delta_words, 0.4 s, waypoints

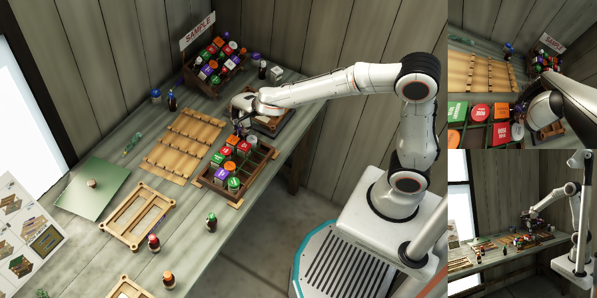R 55 1190 1042, -2 100 2, -44 -2 90, 13, tips 21 48 176, 34 86 179, 8 78 177, -14 61 80, -31 59 72. Base. Camera 1288, -1 78 62, 100 1 0

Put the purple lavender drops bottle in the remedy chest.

R down 2 tipaway 0 open 5t500498500i499503499m500504500r500500500l501500500 B500500500
